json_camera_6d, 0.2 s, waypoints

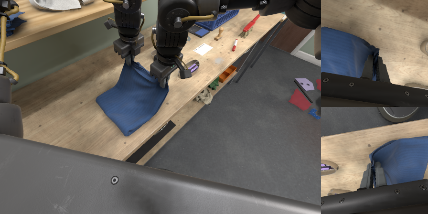R 14 -92 507, -6 46 88, -66 64 -38, 7. L -134 -202 579, -18 37 91, 67 -63 39, 9. Base. Head 12 57. Camera 684, 0 -54 -84
{"right": {"position": [0.014, -0.092, 0.507], "rotation": [0.745, 0.612, -0.265, -0.664, 0.642, -0.383], "gripper": 0.007}, "left": {"position": [-0.134, -0.202, 0.579], "rotation": [-0.723, -0.679, 0.132, 0.667, -0.635, 0.390], "gripper": 0.009}, "base": [0.000, 0.000, 0.000], "head": [0.202, 1.000]}

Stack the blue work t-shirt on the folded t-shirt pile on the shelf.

{"right": {"position": [0.013, -0.092, 0.498], "rotation": [0.747, 0.615, -0.255, -0.662, 0.645, -0.382], "gripper": 0.004}, "left": {"position": [-0.136, -0.201, 0.570], "rotation": [-0.726, -0.675, 0.127, 0.663, -0.641, 0.386], "gripper": 0.005}, "base": [0.000, 0.000, 0.000], "head": [0.200, 1.000]}
